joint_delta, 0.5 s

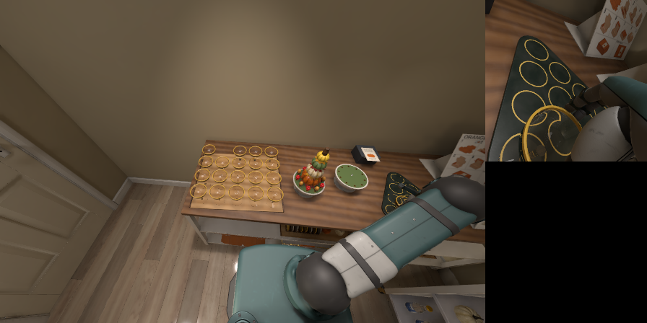R joints 58 59 75 9 0, 444 -593 107, 0 0 -100, 53 -85 0, 92, tips 15 -7 124, 21 100 125, 4 100 125. Torso joints 671. Base. Camera 16 180 858, 63 6 -77, 10 -100 0

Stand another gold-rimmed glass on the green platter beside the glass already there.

R499414524562501499t500500500i500500500m500501500
